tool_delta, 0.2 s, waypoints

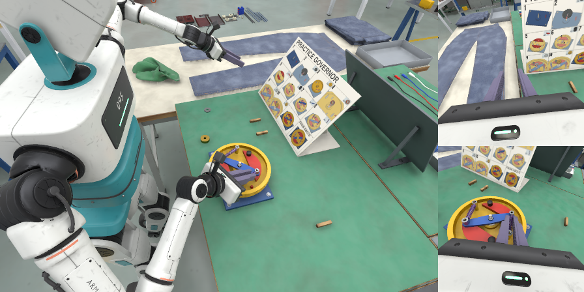R 99 656 431, 65 56 52, 64 -2 -77, 10. L 92 579 1001, 78 58 24, 30 0 -96, 39. Base. Camera 735, 0 76 65, 100 0 0

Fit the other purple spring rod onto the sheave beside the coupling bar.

R504496500501501499511 L500500500 B500500500
